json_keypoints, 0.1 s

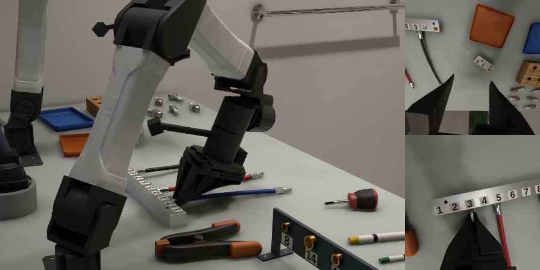R 278 -99 820, -34 10 -94, -10 99 13, 10. L 311 242 955, 0 2 -100, 4 100 2, 75. Camera -97 -1124 1278, 36 88 -30, 93 -37 2
{"right": {"points": [318.6, -110.6, 932.5, 279.8, -114.0, 818.0, 276.9, -84.3, 822.1]}, "left": {"points": [311.7, 240.1, 1075.3, 313.2, 289.4, 956.1, 309.8, 194.5, 954.6]}}

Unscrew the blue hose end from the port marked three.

{"right": {"points": [325.6, -152.6, 916.8, 279.8, -109.7, 814.1, 278.2, -92.3, 824.0]}, "left": {"points": [311.8, 240.1, 1075.3, 313.3, 289.4, 956.0, 309.9, 194.5, 954.6]}}
